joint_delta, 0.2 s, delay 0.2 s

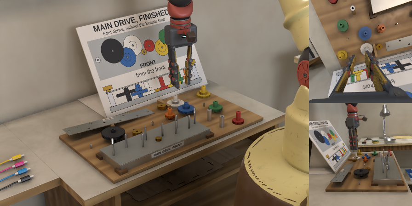R joints 33 42 20 69 0 49 -2, 625 -387 92, -1 0 -100, 52 85 0, 31. Torso joints 267. Camera -222 885 732, 54 -72 -43, -81 -59 -3

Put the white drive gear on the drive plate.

R497495501504500500503500
